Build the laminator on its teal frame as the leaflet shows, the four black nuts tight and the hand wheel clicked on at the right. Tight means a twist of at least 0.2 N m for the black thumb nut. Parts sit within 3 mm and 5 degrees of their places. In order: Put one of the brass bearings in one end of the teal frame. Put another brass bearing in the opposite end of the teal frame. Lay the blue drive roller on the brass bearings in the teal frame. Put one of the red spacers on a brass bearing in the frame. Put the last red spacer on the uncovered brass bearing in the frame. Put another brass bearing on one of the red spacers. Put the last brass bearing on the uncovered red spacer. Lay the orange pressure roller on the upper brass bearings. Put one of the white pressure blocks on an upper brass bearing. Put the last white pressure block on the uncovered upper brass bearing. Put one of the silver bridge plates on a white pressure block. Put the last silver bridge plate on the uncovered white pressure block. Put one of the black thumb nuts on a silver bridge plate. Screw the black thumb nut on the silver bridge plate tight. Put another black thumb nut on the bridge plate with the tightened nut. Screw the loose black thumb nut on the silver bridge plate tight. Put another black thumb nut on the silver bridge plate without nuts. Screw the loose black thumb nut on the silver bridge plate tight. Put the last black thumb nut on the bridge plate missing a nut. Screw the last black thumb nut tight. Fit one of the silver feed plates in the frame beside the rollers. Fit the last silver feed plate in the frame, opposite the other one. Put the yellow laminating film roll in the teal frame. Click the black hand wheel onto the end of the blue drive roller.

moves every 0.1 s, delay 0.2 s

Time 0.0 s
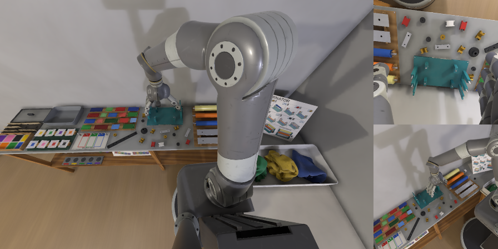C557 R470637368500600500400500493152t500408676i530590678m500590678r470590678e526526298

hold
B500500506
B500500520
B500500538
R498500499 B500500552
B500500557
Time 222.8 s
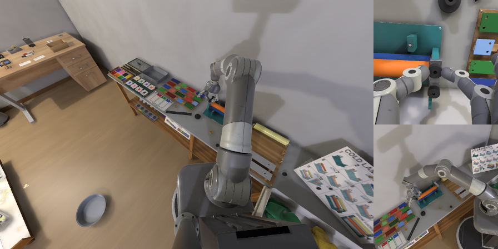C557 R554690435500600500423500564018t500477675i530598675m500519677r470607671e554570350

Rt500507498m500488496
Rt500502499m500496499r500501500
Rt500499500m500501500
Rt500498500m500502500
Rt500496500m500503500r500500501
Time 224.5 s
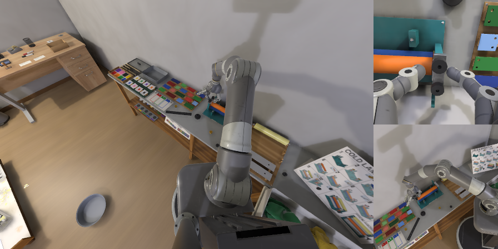C557 R554692438500600500423500564034t500470676i530622659m500527678r470624658e553574352

R497499478m500501500r500501499
R514499482t500505499i500503497r500504497
R523500498t500502499
R518500515i500504496r500502498
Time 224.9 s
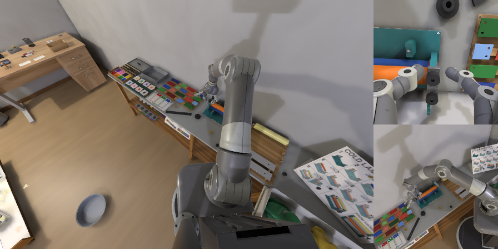C557 R554691431500600501423500564034t500470676i530622660m500527678r470623659e554567349

R503500522
R486501518m500494498
R477500502i500503497m500498499
R482500485
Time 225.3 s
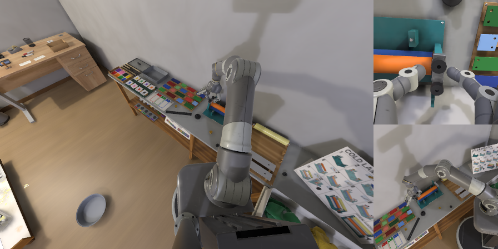C557 R554692438500600500423500564034t500471676i530622660m500528678r470625657e553574352

R496500477
R513500481t500504499
R523499498t500502500
R519500515i500503497
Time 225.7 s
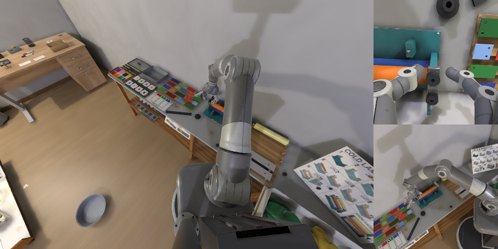C557 R554691431500600501423500564034t500470676i530621660m500527678r470625657e554567349

R503500523
R485501519m500494499
R477500501i500503497m500498500
R482500484
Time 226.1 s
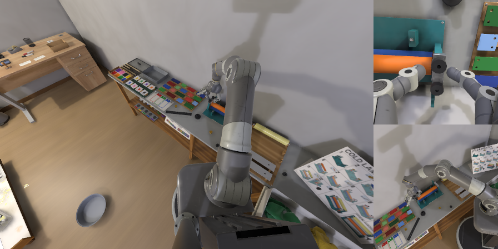C557 R554692438500600500423500564034t500471676i530620661m500528678r470625657e553574352

R496500478
R513500482t500504499i500503497
R523499498
R519499514i500503497
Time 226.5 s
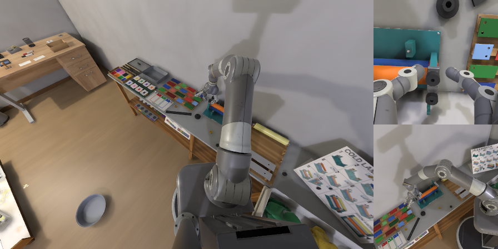C557 R554692431500600501423500564034t500470676i530618662m500527678r470625657e554567349

R503500522t500500501i500503497
R486501519t500499500m500494499
R477500502i500505496m500498499
R481500485
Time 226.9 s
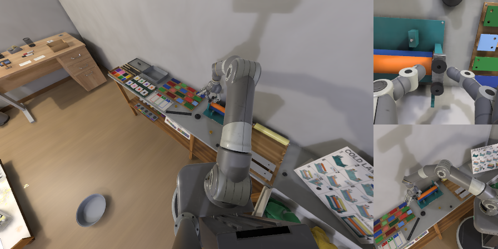C557 R555692438500600500423500564034t500470676i530616665m500528678r470625657e553574352

R496500477t500504499i500506495
R514500481t500505499i500505496m500501500
R523499498i500504496
R519499515t500501500
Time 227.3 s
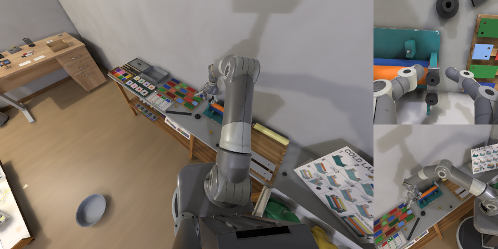C557 R554691431500600501423500564034t500470676i530621660m500527678r470625657e554567349

R503500523m500496500
R485501518m500494499
R477500501m500498500
R482500485
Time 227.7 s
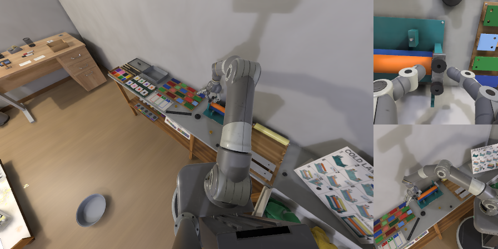C557 R554692438500600500423500564034t500471676i530624657m500528678r470625657e553574352

R496500478
R513500481t500504499
R523500498
R519500515t500501500
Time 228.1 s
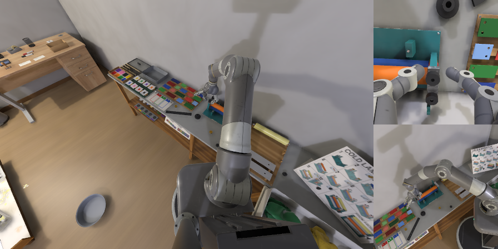C557 R554691431500600501423500564034t500470676i530624657m500527678r470625657e554567349

R503500523
R486501518m500494499
R477500501m500498499
R482499485
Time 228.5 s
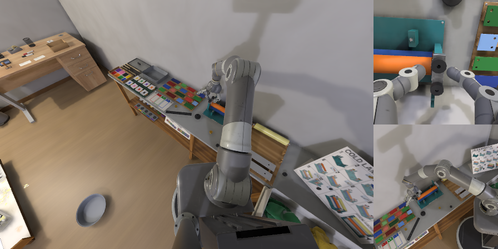C557 R555692438500600500423500564034t500471676i530624657m500528678r470625657e553574352

R496499478
R513500481t500504499m500501500
R523500498
R518500515t500501500
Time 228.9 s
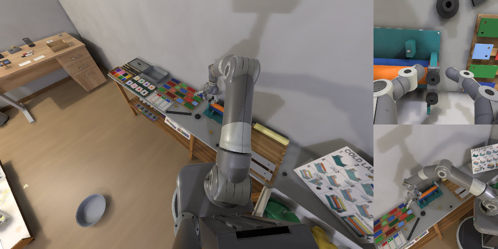C557 R554691431500600501423500564034t500470676i530624657m500527678r470625657e554567349

R503500523m500496500
R486501519m500494499
R477500501m500498500
R481500484
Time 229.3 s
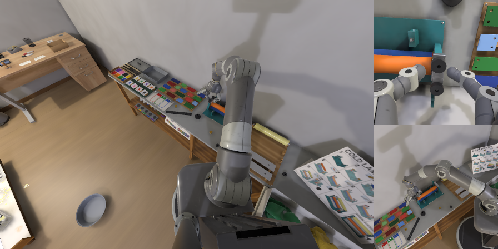C557 R555692438500600500423500564034t500471676i530624657m500528678r470625657e553574352

R496500478t500503499
R512500480t500504499
R515500488
Rt500501500
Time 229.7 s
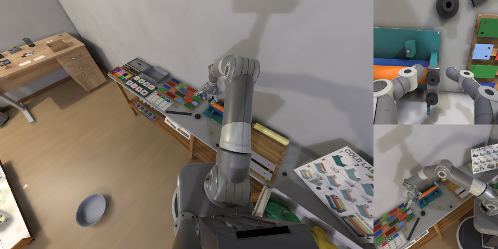C557 R554692431500600501423500564034t500470676i530624657m500528678r470625657e554567348

hold
Rm500497499
hold
Rm500497499
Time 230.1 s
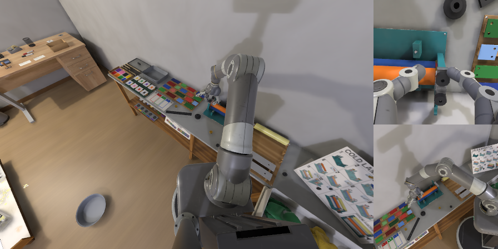C557 R555691430500600500423500564035t500471676i530624657m500529678r470625657e554567348

R505500505
R513499515m500496499
R510499522
R495500523m500493499
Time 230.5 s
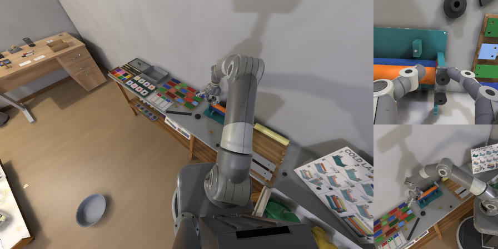C557 R557691433500600500423500563037t500471676i530624657m500531679r470625657e555569349

R480500511m500495499
R476500492m500501500
R488499480t500501500
R505499478t500504499
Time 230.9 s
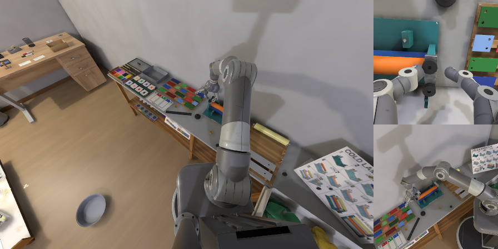C557 R552692436501600500423501564035t500467677i530624657m500525678r470625657e552572351

R519500489
R522500507
R511500520m500499500
R495501523m500495499
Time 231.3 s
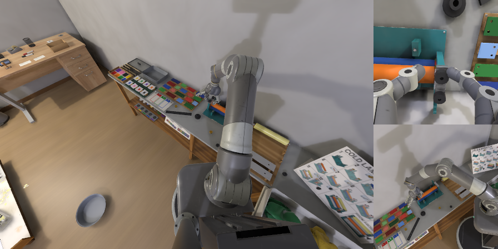C557 R556691433500600501423499563038t500470676i530624657m500532679r470625657e555569349

R480501511
R477499492m500499500
R488499479
R505500477
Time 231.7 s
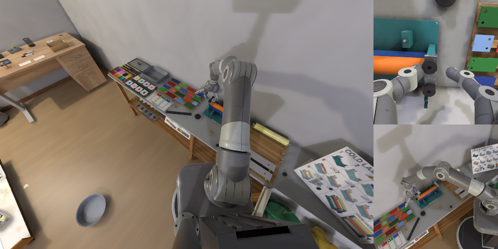C557 R552692436501600500423500564038t500466677i530624657m500527678r470625657e552572351

R520500489
R523499508
R511500520
R494501523m500494499
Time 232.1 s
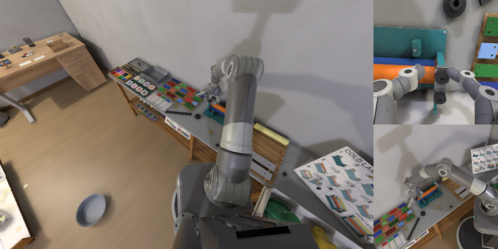C557 R556691433500600501423499563039t500470676i530624657m500533679r470625657e555569349

R480500511
R477499492m500499500
R488499479
R505500477
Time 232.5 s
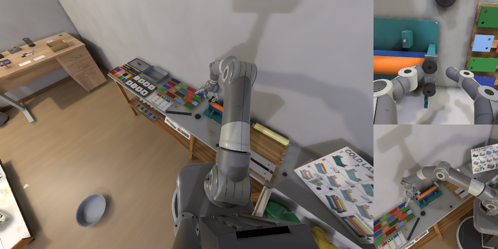C557 R552691436501600500423500564037t500467677i530624657m500527678r470625657e552572351

R520500490
R523500508
R511500520
R494501522
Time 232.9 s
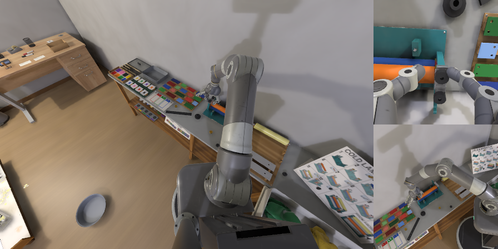C557 R556691433500600501423499563039t500470676i530624657m500532679r470625657e555569349

R480500511m500496499
R477499492m500499500
R488499480
R505500478
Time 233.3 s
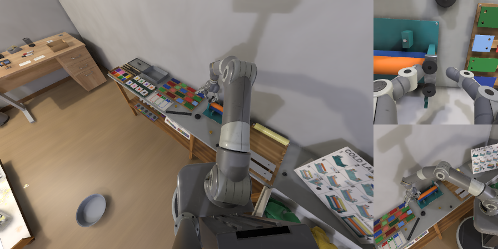C557 R552692436501600500423500564038t500466677i530624657m500527678r470625657e552572351

R520500489
R523500507
R511500520
R494501523m500494498
